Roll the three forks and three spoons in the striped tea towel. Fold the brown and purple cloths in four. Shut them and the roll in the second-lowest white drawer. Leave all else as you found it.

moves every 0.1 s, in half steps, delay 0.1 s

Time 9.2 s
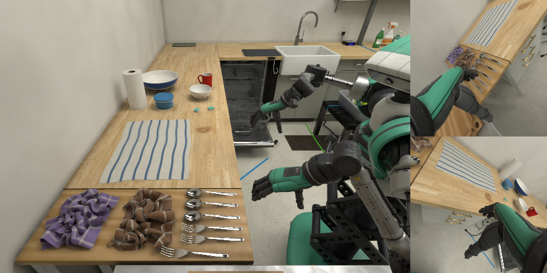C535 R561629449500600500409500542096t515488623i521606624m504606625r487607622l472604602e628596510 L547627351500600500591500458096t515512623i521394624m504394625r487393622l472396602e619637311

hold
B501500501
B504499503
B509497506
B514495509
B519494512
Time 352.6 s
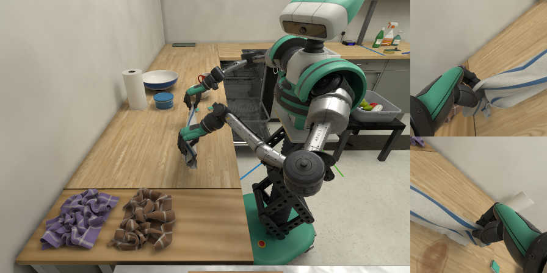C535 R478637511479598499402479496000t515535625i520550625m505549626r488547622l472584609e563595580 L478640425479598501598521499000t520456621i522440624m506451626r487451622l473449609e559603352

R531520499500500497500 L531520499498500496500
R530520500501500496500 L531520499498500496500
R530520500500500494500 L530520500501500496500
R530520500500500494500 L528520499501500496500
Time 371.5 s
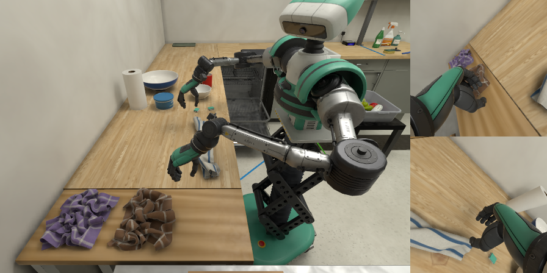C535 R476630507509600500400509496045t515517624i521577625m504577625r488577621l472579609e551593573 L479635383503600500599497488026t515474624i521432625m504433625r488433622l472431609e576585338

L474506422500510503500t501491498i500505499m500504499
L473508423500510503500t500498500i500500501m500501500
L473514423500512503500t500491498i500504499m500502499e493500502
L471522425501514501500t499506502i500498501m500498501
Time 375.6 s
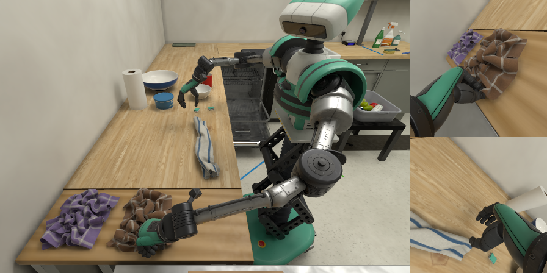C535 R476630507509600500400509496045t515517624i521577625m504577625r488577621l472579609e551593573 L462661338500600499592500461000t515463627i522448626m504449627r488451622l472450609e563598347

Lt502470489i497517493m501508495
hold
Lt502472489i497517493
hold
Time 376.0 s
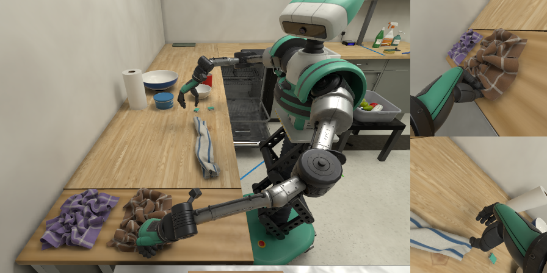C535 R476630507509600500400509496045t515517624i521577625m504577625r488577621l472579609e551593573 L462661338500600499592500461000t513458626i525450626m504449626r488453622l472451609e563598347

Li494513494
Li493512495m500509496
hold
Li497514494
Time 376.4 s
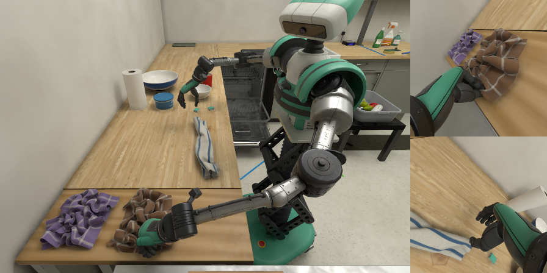C535 R476630507509600500400509496045t515517624i521577625m504577625r488577621l472579609e551593573 L462661338500600499592500461000t511457625i523450626m504448626r488453622l472451609e563598347

Li497514494
hold
hold
Li494511495
hold
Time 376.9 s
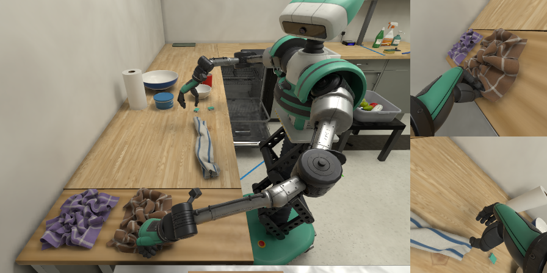C535 R476630507509600500400509496045t515517624i521577625m504577625r488577621l472579609e551593573 L462661338500600499592500461000t511457625i526453625m503449626r488453622l472451609e563598347

hold
Li497513495
hold
hold
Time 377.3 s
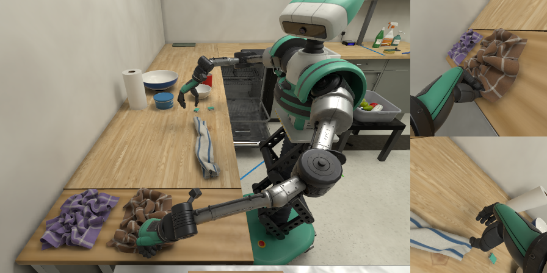C535 R476630507509600500400509496045t515517624i521577625m504577625r488577621l472579609e551593573 L462661338500600499592500461000t510456625i522451625m503448627r488453622l472451609e563598347

hold
hold
L501486501i495511495
L502468504
L502448507
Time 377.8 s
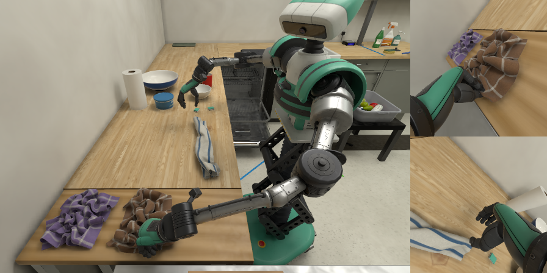C535 R476630507509600500400509496045t515517624i521577625m504577625r488577621l472579609e551593573 L462660338500600499592500461000t510457625i523452625m503448627r488453622l472451609e563598347

L502438513i499513494
L501432517503494503500
L497432521503490506500
L495434523503488506500e519470485
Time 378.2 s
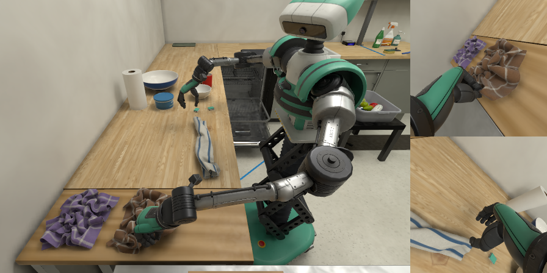C535 R476630507509600500400509496045t515517624i521577625m504577625r488577621l472579609e551593573 L462648341499600500593501463000t508456624i518450625m503447627r488453622l472451609e566593344

L494434527503486506500
L491436530503486506500
L491438533503486506500
L490438534503486508500
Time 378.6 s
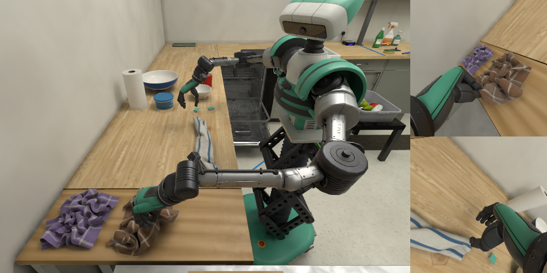C535 R476630507509600500400509496045t515517624i521577625m504577625r488577621l472579609e551593573 L461635346495600502596505472000t508456624i518450625m503447627r488453622l472451609e569588341

L493440534503486508500
L493440537500486508500
L493440537500484508500
L493440540502482510500
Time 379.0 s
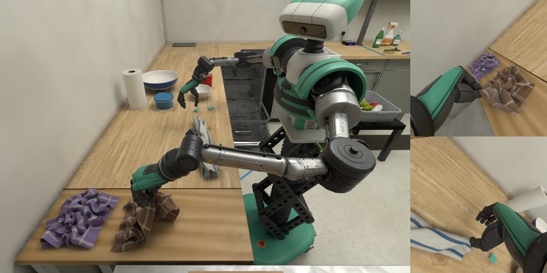C535 R476630507509600500400509496045t515517624i521577625m504577625r488577621l472579609e551593573 L459622353489599502598512482000t507457624i518450625m503447627r488453622l472451609e571585340

L492440541502482510500
L493444543500484511500
L493446546500484511500
L495448547500482508500
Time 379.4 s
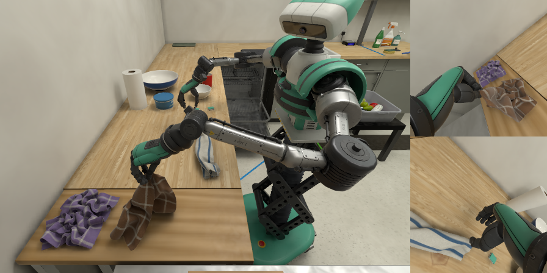C535 R476630507509600500400509496045t515517624i521577625m504577625r488577621l472579609e551593573 L457610362481598501598519494000t507457624i518450625m503446628r488453622l472451609e570583340

L494450548500482508500
L495452550499484510500
L496454551499486510500
L497456554499486510500
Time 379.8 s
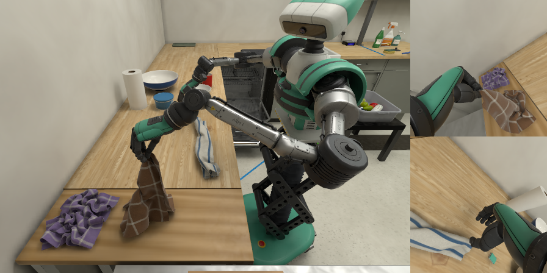C535 R476630507509600500400509496045t515517624i521577625m504577625r488577621l472579609e551593573 L455599372474597498596526507000t507457624i518450625m503446628r488453622l472451609e566584342

L495458555499486510500
L497462557498486509500e463500520
L497462560498486509500
L497462562498486509500
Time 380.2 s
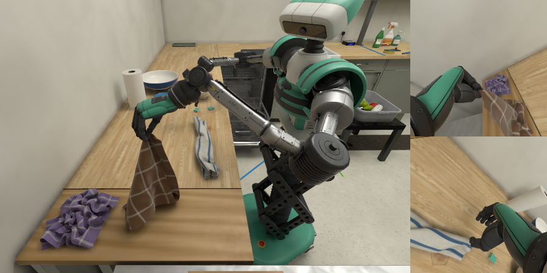C535 R476630507509600501400509496045t515517624i521577625m504577625r488577621l472579609e551593573 L454590383468595495593533516000t507457624i518450625m503446628r488453622l472451609e559585345

L498464564498486509500
L497468565498486509500
L498470564499488507500
L499476554499490507500
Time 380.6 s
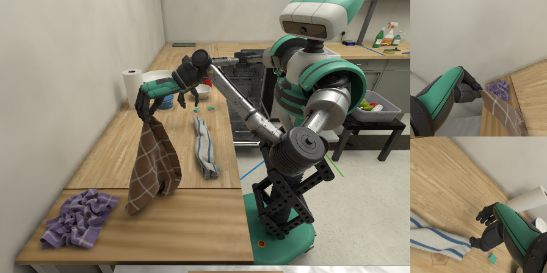C535 R476630507509600501400509496045t515517624i521577625m504577625r488577621l472579609e551593573 L453583396463592489589539525000t507457624i518450625m503446628r488453622l472451609e549585353

L499482540500492506500
L499492521500496503500
L500496506499498501500
hold
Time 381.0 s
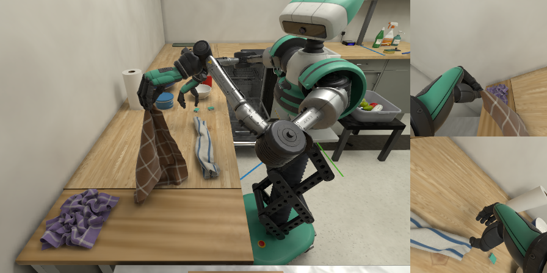C535 R476630507509600500400509496045t515517624i521577625m504577625r488577621l472579609e551593573 L453579405460591487586542530000t507457624i518450625m503446628r488453622l472451609e542584359

hold
hold
hold
hold
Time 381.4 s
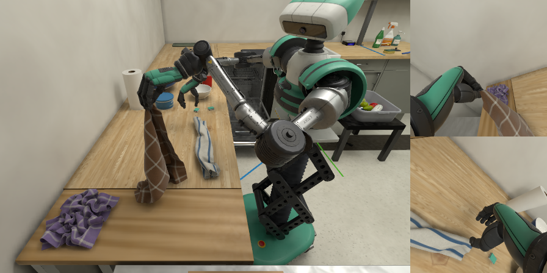C535 R476630507509600500400509496045t515517624i521577625m504577625r488577621l472579609e551593573 L453579405460590486585543530000t507457624i518450625m503446628r488453622l472451609e542584359

hold
hold
hold
hold
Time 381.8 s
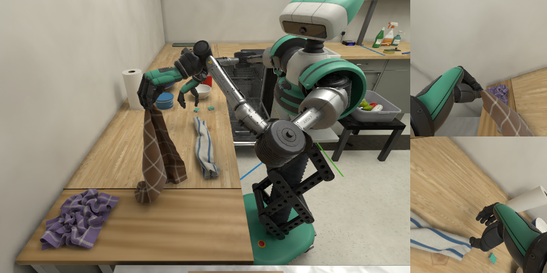C535 R476630507509600500400509496045t515517624i521577625m504577625r488577621l472579609e551593573 L453579405460590487585543530000t507457624i518450625m503446628r488453622l472451609e542584359

hold
hold
hold
hold
